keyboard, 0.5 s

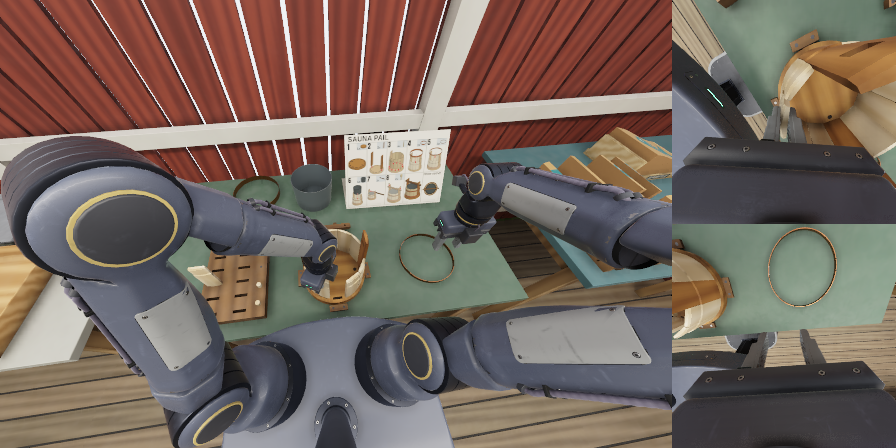R 290 512 294, 0 100 0, 99 0 13, 45. L -42 615 231, 0 100 -1, 38 1 92, 9. Base. Camera 771, 0 82 57, 100 0 0

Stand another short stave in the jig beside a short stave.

L> f9 w1 x9
